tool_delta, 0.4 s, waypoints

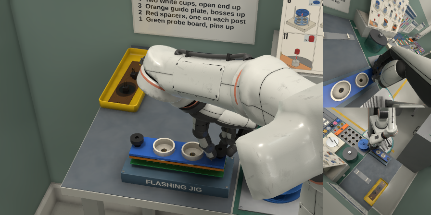R 101 796 831, -1 100 1, 90 0 44, 17, tips 19 46 176, 34 85 178, 8 85 178, -14 58 81, -31 58 73. Base. Camera 892, -2 63 77, 100 3 0

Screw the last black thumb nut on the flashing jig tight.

R501501500500499557485t508543482i495478491m500480490r499503498l501500500 B500500500
